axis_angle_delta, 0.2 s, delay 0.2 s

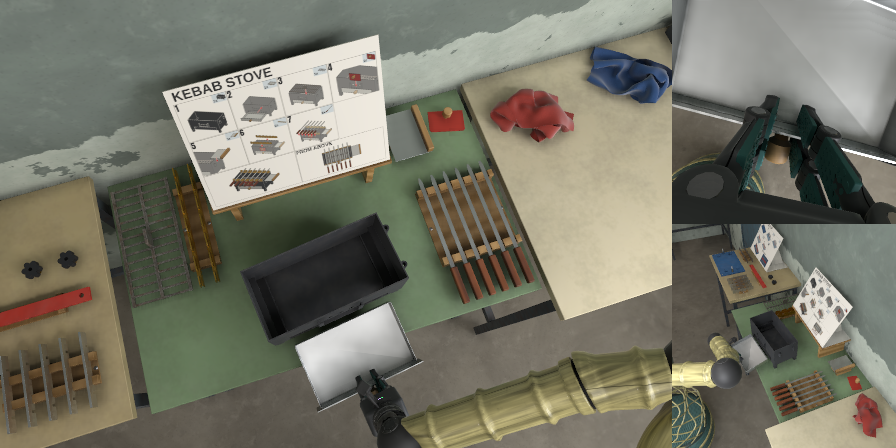R 555 -60 37, 43 7 -90, 19 -98 1, 22. Base. Camera 590 13 1221, 28 -7 -96, -23 -97 0

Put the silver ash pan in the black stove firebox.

position: 1.6 0.2 0.1; rotation: -0.03 -1.00 0.00 2.8; gripper: 0.0
base: 0.0 0.0 0.0
